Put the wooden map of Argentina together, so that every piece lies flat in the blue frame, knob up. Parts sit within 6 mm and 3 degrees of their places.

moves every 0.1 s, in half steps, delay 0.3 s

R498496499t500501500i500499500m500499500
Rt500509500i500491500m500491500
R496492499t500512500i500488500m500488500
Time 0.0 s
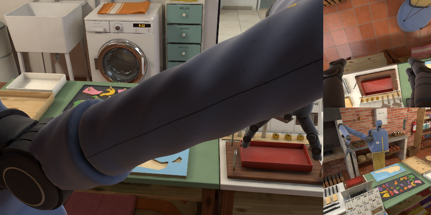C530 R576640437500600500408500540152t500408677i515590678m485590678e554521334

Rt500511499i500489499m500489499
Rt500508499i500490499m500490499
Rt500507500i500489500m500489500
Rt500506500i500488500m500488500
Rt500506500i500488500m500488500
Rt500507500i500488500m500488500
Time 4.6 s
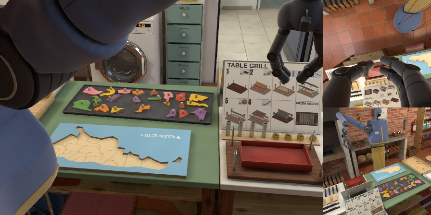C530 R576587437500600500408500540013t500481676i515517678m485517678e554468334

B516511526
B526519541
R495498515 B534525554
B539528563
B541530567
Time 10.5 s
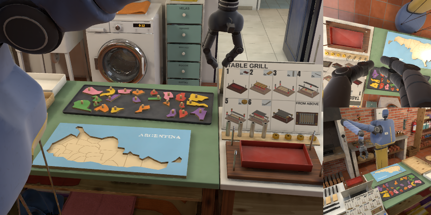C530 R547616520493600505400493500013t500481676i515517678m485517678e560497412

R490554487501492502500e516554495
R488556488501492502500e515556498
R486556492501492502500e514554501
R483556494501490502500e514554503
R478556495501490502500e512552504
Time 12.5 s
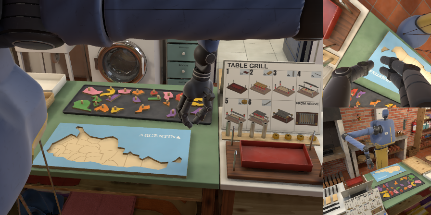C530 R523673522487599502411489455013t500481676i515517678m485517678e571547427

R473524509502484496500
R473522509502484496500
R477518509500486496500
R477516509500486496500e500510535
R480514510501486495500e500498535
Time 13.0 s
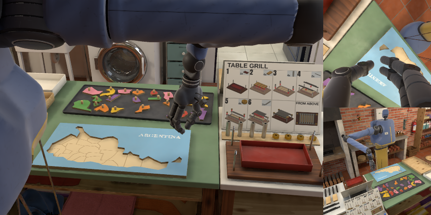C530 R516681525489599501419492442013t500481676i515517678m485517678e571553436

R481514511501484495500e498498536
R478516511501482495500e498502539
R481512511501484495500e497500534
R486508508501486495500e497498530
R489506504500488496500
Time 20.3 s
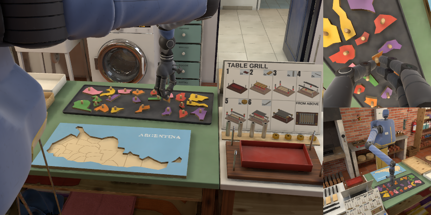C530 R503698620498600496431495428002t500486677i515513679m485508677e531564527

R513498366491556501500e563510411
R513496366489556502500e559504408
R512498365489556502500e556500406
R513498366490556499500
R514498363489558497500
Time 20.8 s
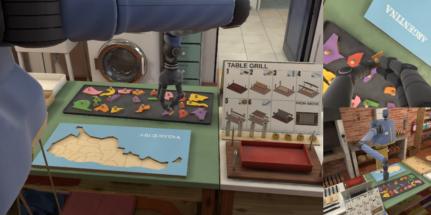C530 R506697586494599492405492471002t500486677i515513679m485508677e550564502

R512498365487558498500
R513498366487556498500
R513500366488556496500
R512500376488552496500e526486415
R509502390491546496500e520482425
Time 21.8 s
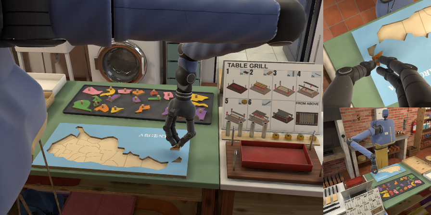C530 R513698522489598483420502560002t500486677i515513679m485508677e568559455

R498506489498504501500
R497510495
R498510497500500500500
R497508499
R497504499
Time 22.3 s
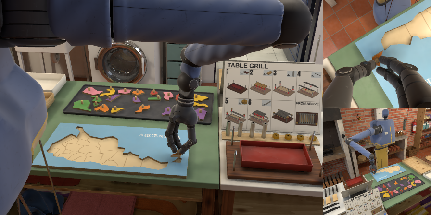C530 R514700517489598482425503566002t500486677i515513679m485508677e569559452

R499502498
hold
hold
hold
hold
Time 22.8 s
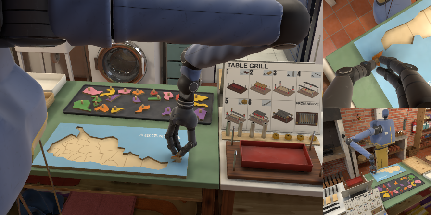C530 R514702517489598482425503566002t500486677i515513679m485508677e569560453

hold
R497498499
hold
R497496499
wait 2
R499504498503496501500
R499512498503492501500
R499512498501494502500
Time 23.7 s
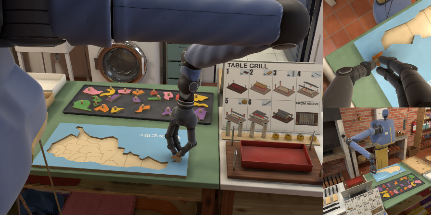C530 R514702517489598482425503566002t500486677i515513679m485508677e569560453

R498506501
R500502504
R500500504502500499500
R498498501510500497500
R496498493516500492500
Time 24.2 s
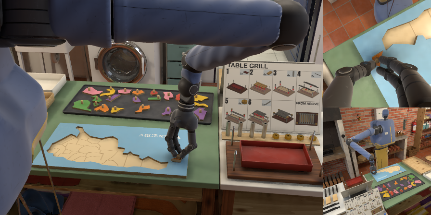C530 R514705518488598483422502563002t500486677i515513679m485508677e568561454

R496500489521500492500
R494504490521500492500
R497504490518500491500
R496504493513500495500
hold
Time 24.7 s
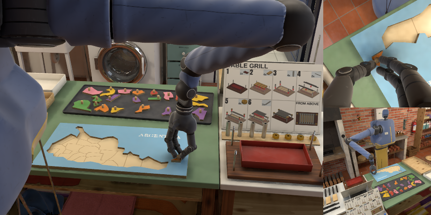C530 R514706517494600496422498563002t500486677i515513679m485508677e569559446

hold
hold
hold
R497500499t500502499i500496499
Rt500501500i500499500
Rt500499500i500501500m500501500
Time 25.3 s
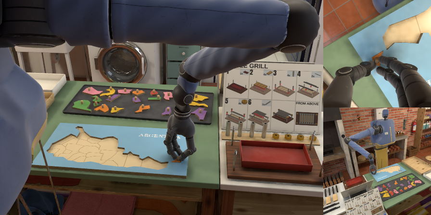C530 R513707517496600502422496563002t500487677i515513679m485508677e570559443

Rt500498500i500502500m500503500
Rt500496500i500503500m500504500
Rt500495500i500504500m500505500
R498496497
Rt500496500
R499496498t500499500m500502500
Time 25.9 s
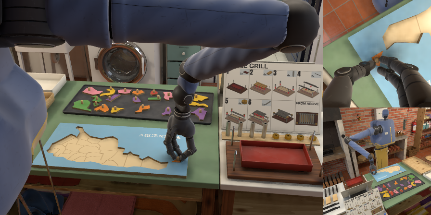C530 R513708517496600502422496563008t500483676i515516679m485512677e570559444

R497484499i500500499m500503501
R495472499t500501500
R494466501
R491464505
R484464519m500501500
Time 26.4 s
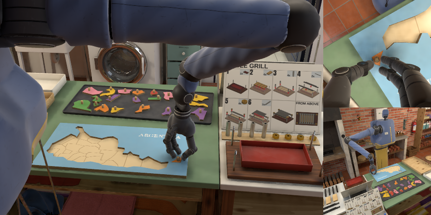C530 R513705517496600502422496563014t500481676i515518678m485516678e570558442

R474464534
R455466557500498500500
R440474578500496500500e489516583
R427484595499494498500
R418492605499494498500
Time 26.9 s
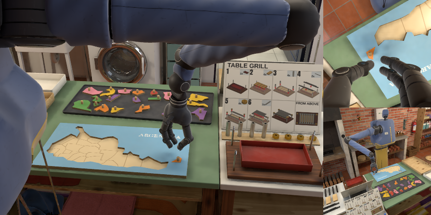C530 R507696525496600502422495562014t500481676i515518678m485517678e569558448

R415498607500496500500
R417498606500496500500
R417496603502494499500e448522622
R417496606502494499500
R416494609502494499500
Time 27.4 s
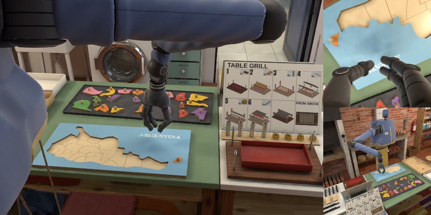C530 R487694553496600501419496559014t500481676i515518678m485517678e560566481

R417496606500496500500
R417496606502496499500e429514603
R417496606502494499500e422510603
R415496607502494499500e415512600
R417498606502496499500e411514593
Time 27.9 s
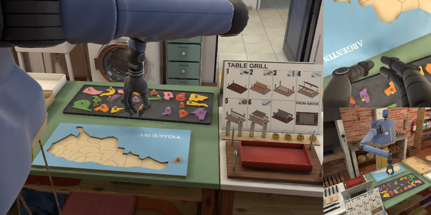C530 R465694583496600501416496555014t500481676i515518678m485517678e542571513

R418496605502496499500e408510588
R418496608502494499500e402506585
R417496606503494501500
R415496607503496501500
R418498605502496499500
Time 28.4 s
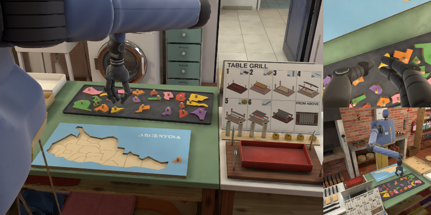C530 R443694612497600500414497550014t500481676i515518678m485517678e517573539

R418498605503494498500
R418496605503494498500
R422498600502496499500e359498557
R427502593502496499500
R437504585503496498500
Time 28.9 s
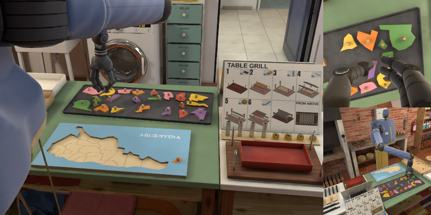C530 R421694642496600500411497546014t500481676i515518678m485517678e484575558

R445510572503496498500
R457514556
R468514540504498500500
R480512526
R490508515
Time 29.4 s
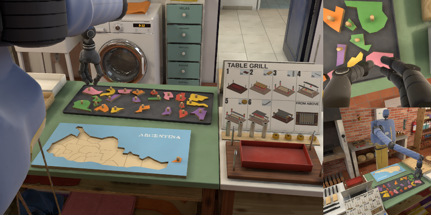C530 R404697664496600499410497543014t500481676i515518678m485517678e446576568

R494502506
R499500498
hold
hold
hold
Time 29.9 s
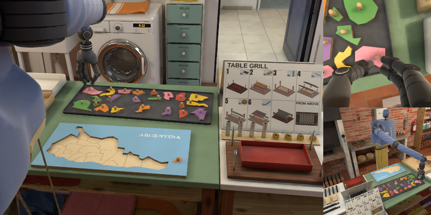C530 R401699669496600501409496542014t500481676i515518678m485517678e433578568

R498514492502498499500
R498530492
R496536493502498499500
R495524496
R499512494
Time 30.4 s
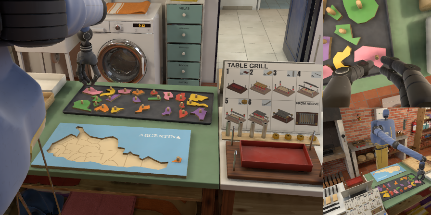C530 R401703669497600501409496541014t500481676i515518678m485517678e432581568

hold
hold
Rt500504500i500496500m500496500
Rt500505500i500495500
Ri500495500m500496500
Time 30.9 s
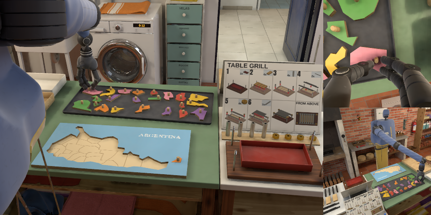C530 R401707670497600502409496541014t500481676i515518678m485517678e428583567

Rt500505500i500495500m500495500
Rt500499500i500499500
Rt500499500m500495500
Rt500501499i500498499m500499500
Rt500505499i500496499m500499500
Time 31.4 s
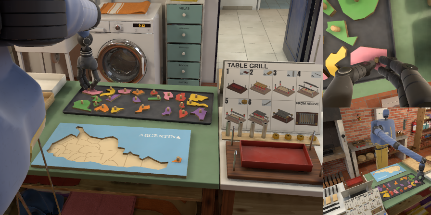C530 R401707670497600502409496541004t500486677i515513679m485511678e428583567

Rt500506498m500499499
Ri500496499
Ri500495498
Rt500503499
hold
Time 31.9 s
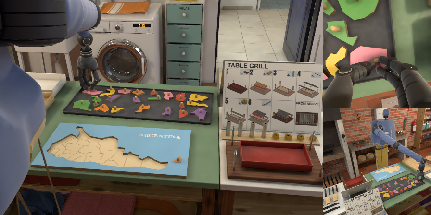C530 R401707670497600502409496541001t500487676i515513679m485508677e428583567

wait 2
R499482491
R499470491
R503460489
R506460483t500502500i500499500
R511466472t500501500
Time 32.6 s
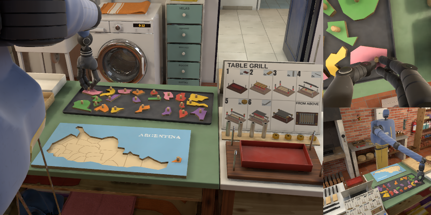C530 R401705670497600502409496541000t500489676i515511678m485508677e432581568

R517478459t500501500
R528484441499498498500i500499500m500499500e588488491
R536486425t500501500
R548488408499498498500
R554494395499498498500i500499500m500499500
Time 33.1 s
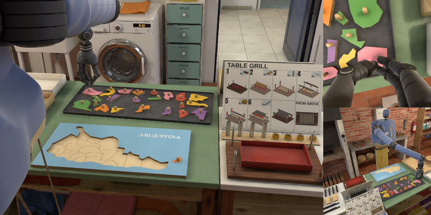C530 R404698663498600503409497541000t500491675i515509677m485508677e455576567

R557496389498496497500t500501500
R546498409i500499500
R522498454m500499500
Ri500499500
hold
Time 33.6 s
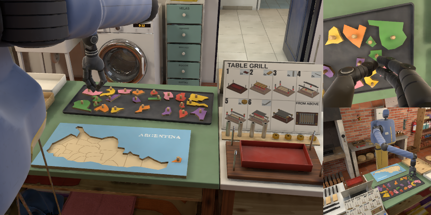C530 R418696637501600504408499538000t500492675i515508677m485507677e488575557

Rt500501500m500499500
Ri500499500
R497496502
R487498517500496500500t500497500i500502500m500502500
R475502536501490502500t500492500i500508500m500508500
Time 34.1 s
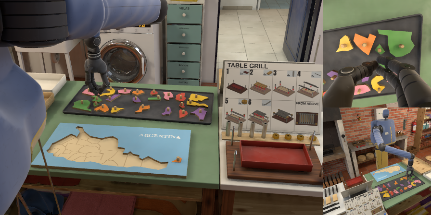C530 R419697634501600502408500538000t500492676i515507677m485507677e489575556

R462504560501484502500t500490501i500510501m500510501
R450504579499480503500t500492501
R445504587499480503500
R450506584501480502500i500502500m500502500
R456506571503482501500
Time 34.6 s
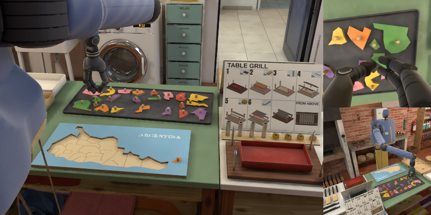C530 R413698644499600502405498530008t500484676i515515678m485514678e473576562

R466506553503488501500
R478506537503492501500
R486504523503494498500
R493502511503496498500
R495502503
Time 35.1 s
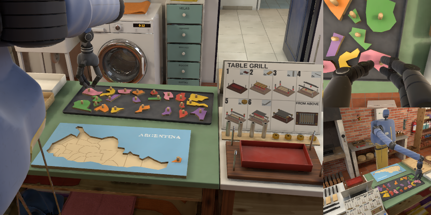C530 R402700664496600500401496515013t500481677i515517678m485517678e443578568

hold
hold
hold
R496508493500500500500
R496520493
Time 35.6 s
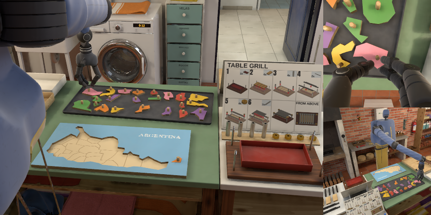C530 R401701667497600501401496513014t500481677i515517678m485517678e438579568

R494524494
R498518497
R500508496
hold
hold
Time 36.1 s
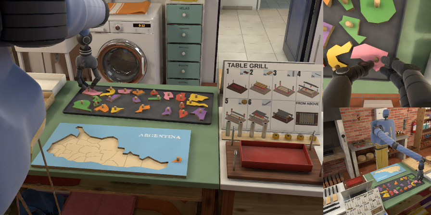C530 R400706667496600501401496512014t500481677i515517678m485517678e434582568

Rt500505500i500496500m500496500
Ri500495500m500495500
Rt500505500i500495500m500495500
Rt500506500i500495500m500495500
Rt500501500i500499500m500495500
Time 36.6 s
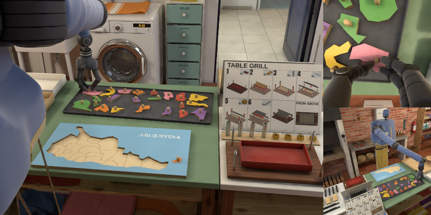C530 R400707667496600501401496513010t500483677i515516678m485516678e434582567

Rm500495500
Rt500504498i500496498m500499499
Rt500506498i500495498m500499499
Rm500500499
Ri500494498
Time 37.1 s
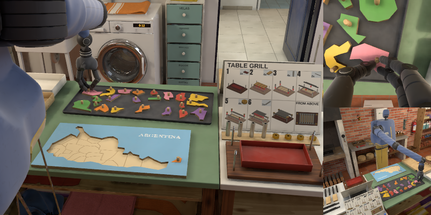C530 R400707667496600501401496513003t500486677i515514679m485508678e434582567

hold
Ri500495498
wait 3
R499496491
R500496488
R501496490
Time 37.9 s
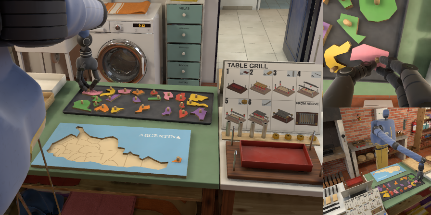C530 R400707667496600501401496513001t500488677i515514679m485508677e434582567

hold
hold
R499482494
R499468494
R502460492
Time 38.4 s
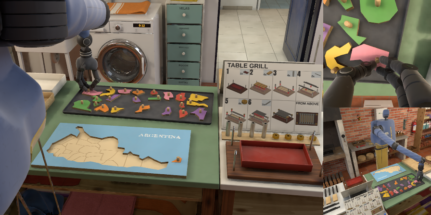C530 R400707666496600501401496513001t500488677i515514679m485508677e436582567

R503462486
R512468474e539480502
R519476458499498498500
R532482437
R543488416499498498500
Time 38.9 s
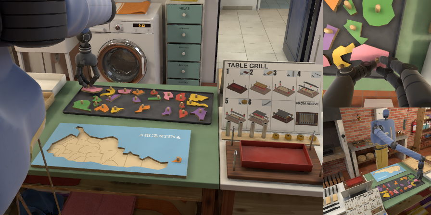C530 R401699664497600502401496513001t500488677i515514679m485508677e447576568

R555492397499498498500
R559494385499498498500
R564498378498498497500e619498454
R563498376e610498450
R561498380496496498500e603498446
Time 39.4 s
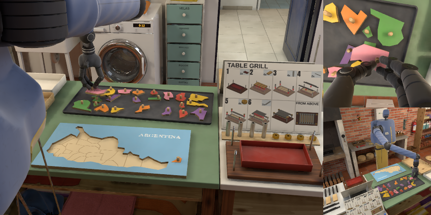C530 R412696644499600502401499511001t500488677i515514679m485508677e481574560

R564500378496496498500e595498445
R564500378498498497500
R564498380498498497500
R562498379497498495500
R562498379497498495500e579496434
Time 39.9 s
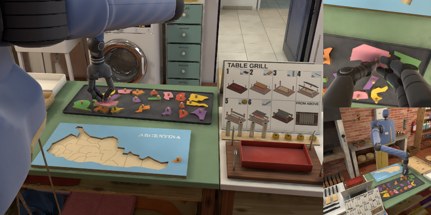C530 R430696611502600503400501509001t500488677i515514679m485508677e510572544

R564500378498498497500e577492430
R564500378498498497500e575490427
R562498379498498497500
R562498379497498495500
R563500380497498495500
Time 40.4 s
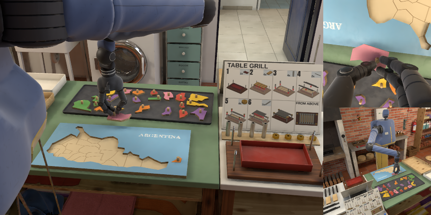C530 R448696578505600503400505507001t500488677i515514679m485508677e532570525

R565500379498498497500
R565498379498498497500e565486403
R562498379498498497500
R556498387500498496500
R551502399500498496500
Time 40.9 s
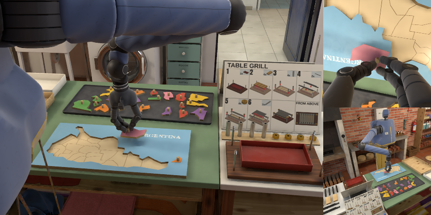C530 R465697546508600503400508505001t500488677i515514679m485508677e550568501

R542502419498498497500
R533504434
R522504452
R514502468499500498500
R508504481
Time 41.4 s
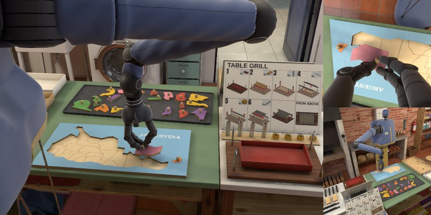C530 R480697519511599502401511503001t500488677i515514679m485508677e561567478

R504506491
R501508495e501496495
R498510497
R497508499
R498506497
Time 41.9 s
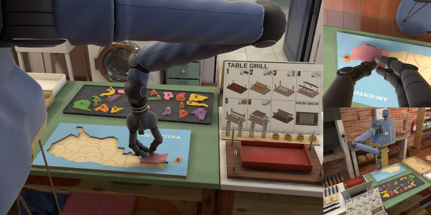C530 R483699513511599502401511503001t500488677i515514679m485508677e563566474

hold
hold
R497498499
hold
hold
